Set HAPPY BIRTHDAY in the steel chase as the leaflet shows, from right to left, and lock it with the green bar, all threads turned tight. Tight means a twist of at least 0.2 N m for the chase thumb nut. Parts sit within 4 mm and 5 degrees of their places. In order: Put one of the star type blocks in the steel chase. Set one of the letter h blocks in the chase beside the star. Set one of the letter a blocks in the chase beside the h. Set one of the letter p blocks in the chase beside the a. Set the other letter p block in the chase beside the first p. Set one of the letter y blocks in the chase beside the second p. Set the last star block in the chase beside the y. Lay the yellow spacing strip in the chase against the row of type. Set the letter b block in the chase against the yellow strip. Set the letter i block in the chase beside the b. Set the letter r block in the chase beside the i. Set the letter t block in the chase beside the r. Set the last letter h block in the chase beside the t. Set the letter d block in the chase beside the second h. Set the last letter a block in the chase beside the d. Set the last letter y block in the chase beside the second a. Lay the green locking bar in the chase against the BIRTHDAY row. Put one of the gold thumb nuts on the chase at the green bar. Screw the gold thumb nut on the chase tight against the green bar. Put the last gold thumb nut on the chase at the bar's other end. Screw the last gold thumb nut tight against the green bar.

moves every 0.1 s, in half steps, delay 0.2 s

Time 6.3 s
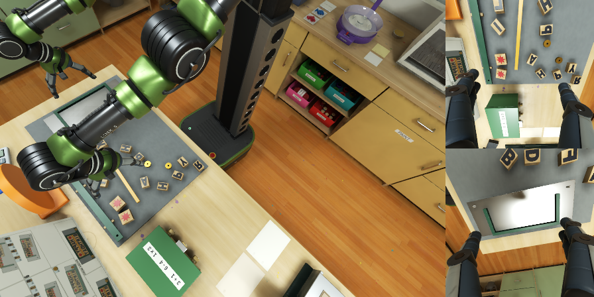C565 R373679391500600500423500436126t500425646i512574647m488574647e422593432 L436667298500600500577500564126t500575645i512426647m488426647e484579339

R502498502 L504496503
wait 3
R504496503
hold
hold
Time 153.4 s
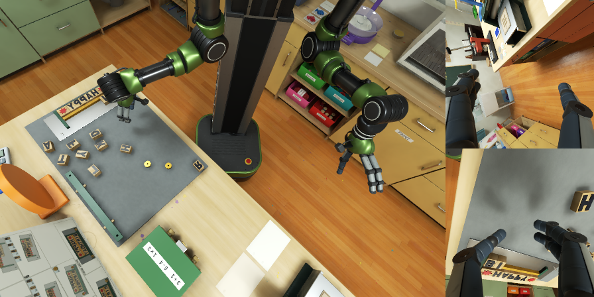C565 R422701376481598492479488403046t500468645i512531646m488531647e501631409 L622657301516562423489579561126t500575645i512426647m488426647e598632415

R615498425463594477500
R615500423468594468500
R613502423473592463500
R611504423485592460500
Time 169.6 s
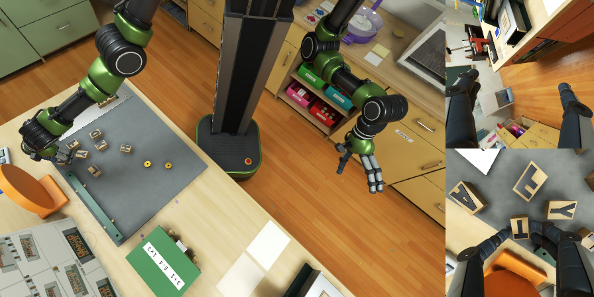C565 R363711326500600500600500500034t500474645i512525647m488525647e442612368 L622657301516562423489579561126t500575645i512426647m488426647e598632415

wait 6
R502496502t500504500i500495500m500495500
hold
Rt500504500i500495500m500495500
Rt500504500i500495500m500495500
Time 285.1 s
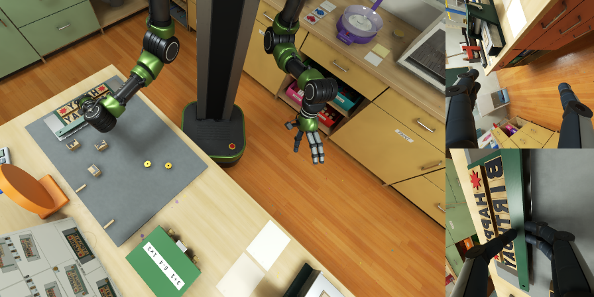C565 R382709381468587537563549440011t500487644i512515646m488515646e456650420 L593676329516562423489579561126t500575645i512426647m488426647e570650443

R500502502
hold
hold
hold
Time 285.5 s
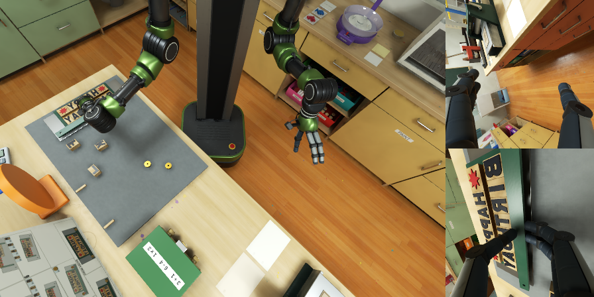C565 R382709380468587537563549440011t500487644i512515646m488515646e456650420 L593676329516562423489579561126t500575645i512426647m488426647e570650443

R502500502498500500500t500519490
R502502502496498502500
hold
R501502504496498502500
R501502504
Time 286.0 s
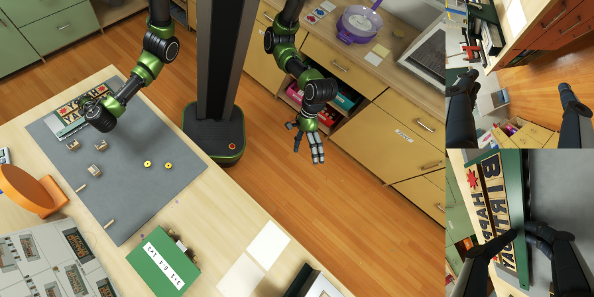C565 R382710381467587536563549440011t500487643i512515646m488515646e456650421 L593676329516562423489579561126t500575645i512426647m488426647e570650443

R501502504498498502500
R501502504498498502500
hold
R501500504
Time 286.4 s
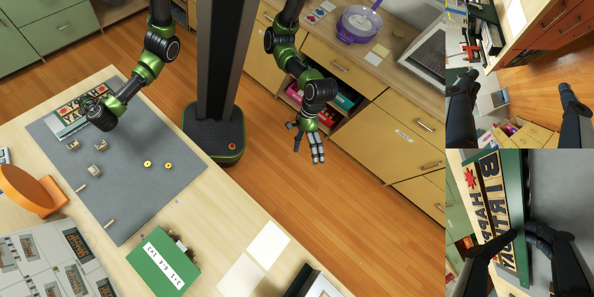C565 R382710381466587535563549440011t500487643i512515646m488515646e457650421 L593676329516562423489579561126t500575645i512426647m488426647e570650443

R501500504498498500500
hold
R502498502498500502500
hold
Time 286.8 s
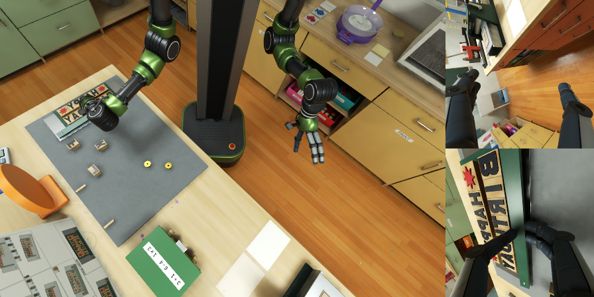C565 R381711381465587534563549440011t500487643i512515646m488515646e457650422 L593676329516562423489579561126t500575645i512426647m488426647e570650443

hold
hold
R502498500t500515493i500490497m500490497
R504500499t500505498i500497499m500496499
Rt500499500i500501500m500501500
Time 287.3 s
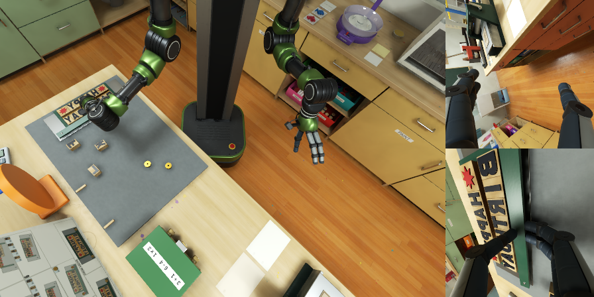C565 R381711381464587534563549439011t500487643i512515646m488515646e457651422 L593676329516562423489579561126t500575645i512426647m488426647e570650443

R504498499t500498500i500502500m500502500
Rt500497500i500503500m500503500
R502496500t500496500i500502500m500503500
R500492502t500496501i500502500
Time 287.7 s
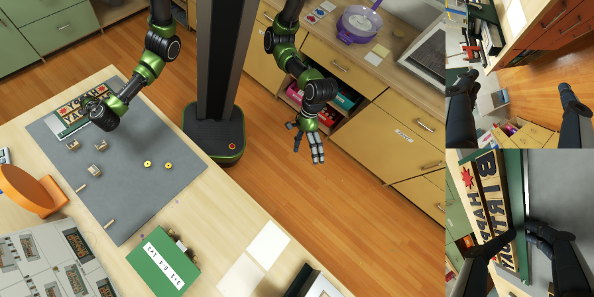C565 R382711381464587534563549439014t500486644i512517646m488517646e457650422 L593676329516562423489579561126t500575645i512426647m488426647e570650443

R500488502t500496501
R500482502m500501500
R500476502t500497501
R500472502
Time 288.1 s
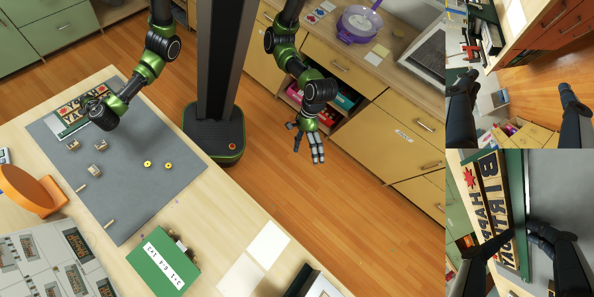C565 R382710381464587533563549439020t500482644i512519646m488519646e457651423 L593676329516562423489579561126t500575645i512426647m488426647e570650443

R500472502i500501501
R500480502
hold
hold
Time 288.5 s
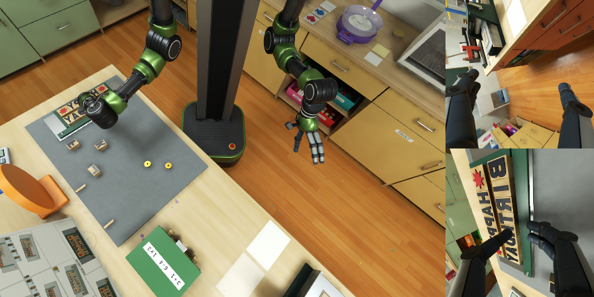C565 R382705381464587533563549439023t500479645i512520646m488520647e458651423 L593676329516562423489579561126t500575645i512426647m488426647e570650443

hold
R517490488498498496500t500495500i500504500m500505500
R535480471495494493500i500505500
R558480450483490480500
R577486436472486467500
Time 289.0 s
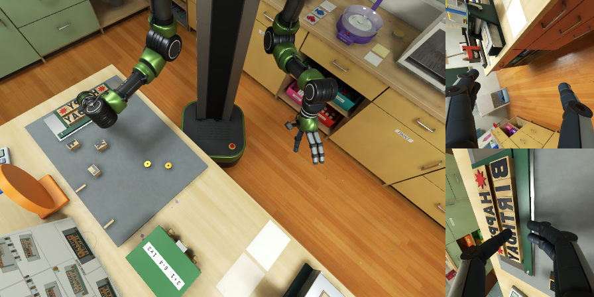C565 R382704380465587533563548439025t500478645i512521647m488521647e458651423 L593676329516562423489579561126t500575645i512426647m488426647e570650443

R591492424462482454500m500501500
R598494417459480447500
R602496410464480454500
R603498408475480465500
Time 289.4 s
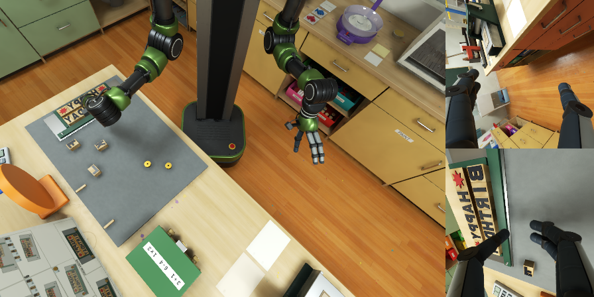C565 R395702370478596519574529439033t500474645i512525647m488525647e460651425 L593676329516562423489579561126t500575645i512426647m488426647e570650443

R605498406485480480500
R607498406495480491500
R607498408498480496500
R607498408500480498500
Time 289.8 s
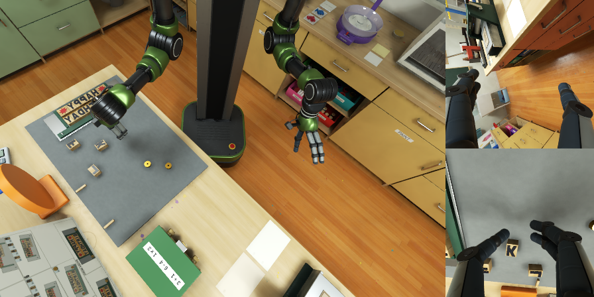C565 R413702354499600501584502446034t500474645i512525647m488525647e460651424 L593676329516562423489579561126t500575645i512426647m488426647e570650443

R602500412498480498500
R594500417498482498500
R578502432498486498500
R560502448500490498500
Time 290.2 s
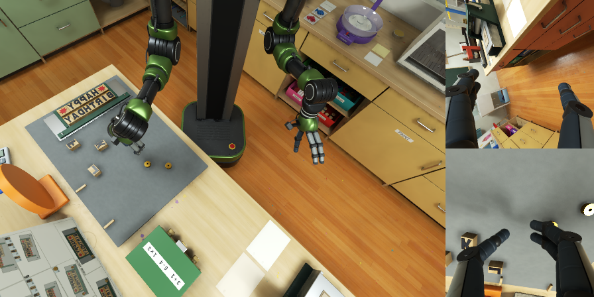C565 R431702337500600501590501457034t500474645i512525647m488525647e460650415 L593676329516562423489579561126t500575645i512426647m488426647e570650443

R537502471
R517500488500496500500
hold
hold
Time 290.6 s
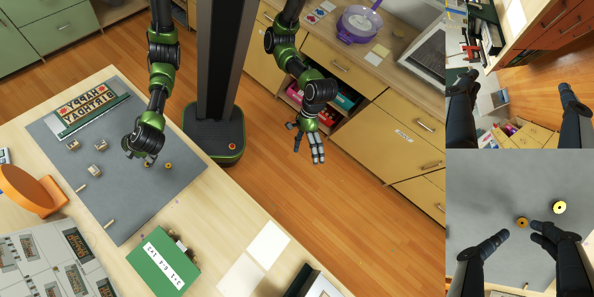C565 R443703327500600501593500464034t500474645i512525647m488525647e461648407 L593676329516562423489579561126t500575645i512426647m488426647e570650443

hold
R498512502
R498526502498500498500
R500538502
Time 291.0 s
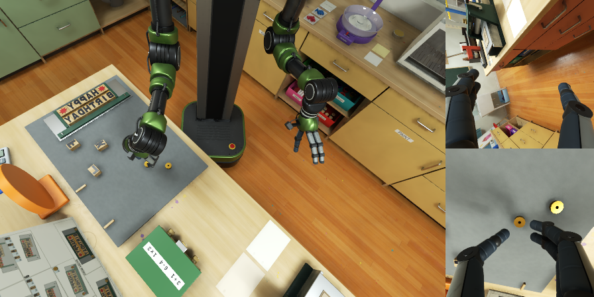C565 R443702327500600501593501464034t500474645i512525647m488525647e461648407 L593676329516562423489579561126t500575645i512426647m488426647e570650443

R500542502
R500540502
R500534502
R500524500
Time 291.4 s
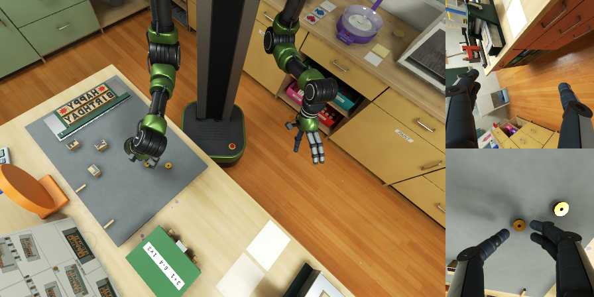C565 R443708327500600500593500464034t500474645i512525647m488525647e461648407 L593676329516562423489579561126t500575645i512426647m488426647e570650443

R500518502
hold
hold
hold
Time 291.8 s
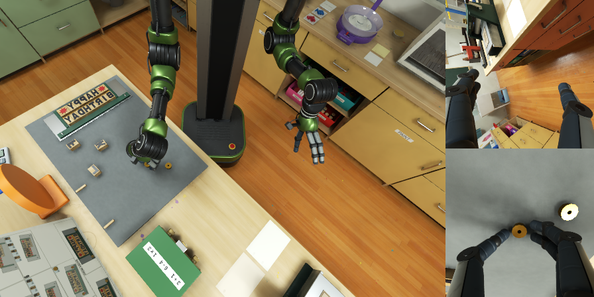C565 R443713327500600500593500464034t500474645i512525647m488525647e461648407 L593676329516562423489579561126t500575645i512426647m488426647e570650443

hold
hold
R498500502
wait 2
Rt500504500i500494500m500495500
hold
Rt500504500m500495500
Rt500504500i500494499m500495500
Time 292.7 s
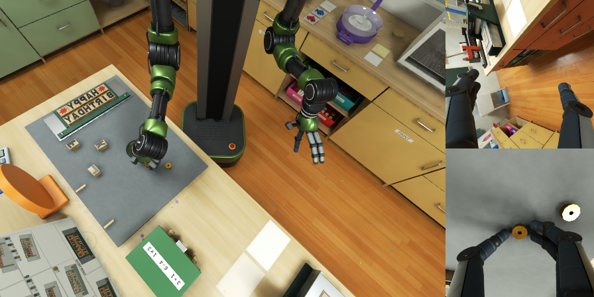C565 R443714327501600500593499464033t500475645i512525647m488524647e461648407 L593676329516562423489579561126t500575645i512426647m488426647e570650443

Rt500504500i500494499m500495500
Rt500504500i500494499m500495500
Rt500504500i500495500m500495500
R500502502t500501500i500501500m500499500
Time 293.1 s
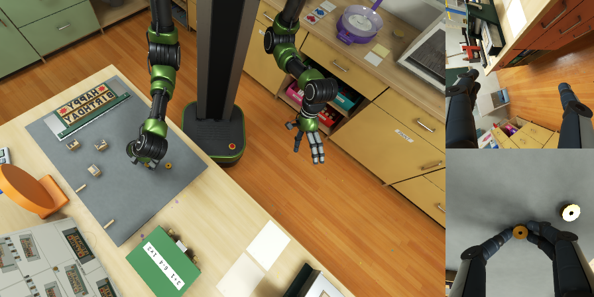C565 R443714327500600500593499464022t500480645i512519647m488518647e461648407 L593676329516562423489579561126t500575645i512426647m488426647e570650443

Rt500503499i500498500m500497499
R500502502t500507497i500496498m500495497
Rt500509497i500494498m500493498
Rm500494498
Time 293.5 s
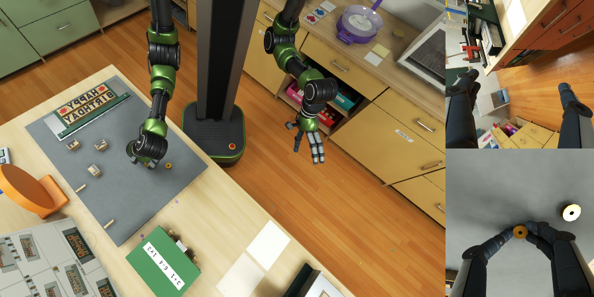C565 R443714327500600500593500464020t500480646i512517647m488517647e461648407 L593676329516562423489579561126t500575645i512426647m488426647e570650443

Ri500494498m500494498
hold
hold
R500490502
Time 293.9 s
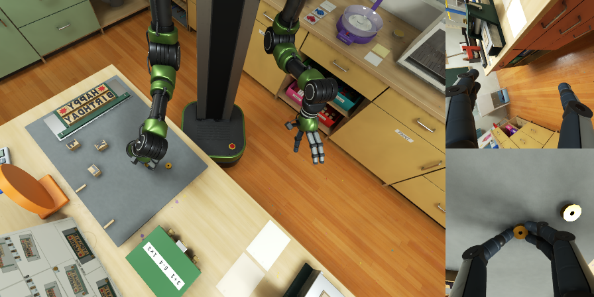C565 R443714327500600500593500464017t500482645i512516646m488516646e461648407 L593676329516562423489579561126t500575645i512426647m488426647e570650443

R500480502
R500464500
R498456500t500505499i500496499m500496499
R487454506500496500500
R471460510500492500500
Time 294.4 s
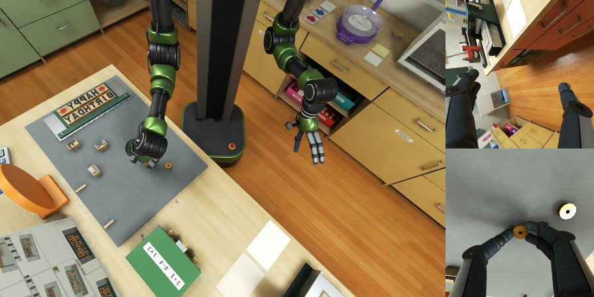C565 R443710327500600500593499464017t500482645i512516646m488516646e461648407 L593676329516562423489579561126t500575645i512426647m488426647e570650443

R440472520500484500500t500505498
R413482527500478500500
R388490536500470502500
R374494540500466502500
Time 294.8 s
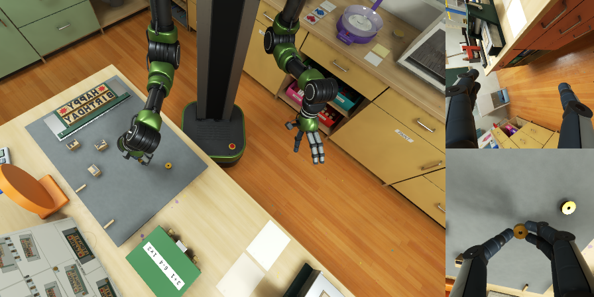C565 R437704329501600500595499470018t500482645i512517646m488516647e460649409 L593676329516562423489579561126t500575645i512426647m488426647e570650443

R366498543500462502500t500506498i500495498m500494498
R362498544500462502500t500507498i500494498
R362500544500462502500m500493498
R362498544498462502500t500508498i500494498
